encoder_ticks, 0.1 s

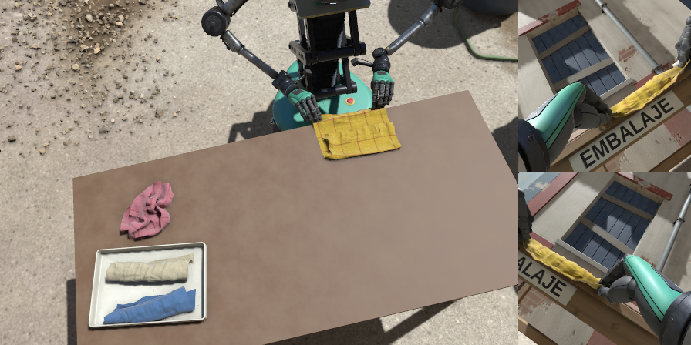R joints 17 60 -61 109 -100 -48 144, 471 -154 806, 82 35 -46, 43 18 89, 0, tips 16 38 125, 20 51 126, 4 49 125, -12 47 122, -27 49 109. L joints 22 47 -70 111 -86 -54 120, 460 67 807, 84 -26 -48, -46 14 -88, 0, tips 13 -39 126, 20 -51 126, 4 -50 127, -12 -47 122, -28 -49 109. Torso joints 229. Base. Camera 1280 -412 2154, -42 0 -91, 16 98 -7
2237,2733,1355,3290,907,1506,3689,0,16,38,125,20,51,126,4,49,125,-12,47,122,-27,49,109,2298,2585,1248,3313,1067,1431,3413,0,13,-39,126,20,-51,126,4,-50,127,-12,-47,122,-28,-49,109,229,0,0,2048

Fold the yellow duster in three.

2232,2761,1371,3334,960,1536,3649,0,17,55,119,21,43,123,4,46,124,-12,47,122,-27,49,109,2295,2600,1264,3356,1132,1447,3358,0,16,-59,119,20,-41,122,5,-44,124,-13,-48,122,-28,-49,109,229,0,0,2048
